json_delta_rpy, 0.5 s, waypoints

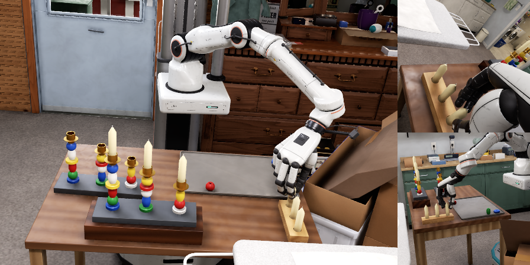R 772 283 87, 2 -2 -100, 57 -82 3, 22, tips 21 44 176, 34 87 178, 9 88 178, -14 57 94, -30 56 85. Camera 1935 -219 874, -88 14 -45, 12 99 8

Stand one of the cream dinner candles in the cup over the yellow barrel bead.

{"arm": {"grip": 0.09, "thumb": {"thumb_x": 0.1, "thumb_y": 2.1, "thumb_z": 0.1}, "index": {"index_x": 0.0, "index_y": -7.3, "index_z": 0.3}, "middle": {"middle_x": 0.0, "middle_y": -4.3, "middle_z": 0.2}, "ring": {"ring_x": 0.3, "ring_y": -0.1, "ring_z": -0.1}, "little": {"little_x": 0.4, "little_y": 0.2, "little_z": -0.6}}}
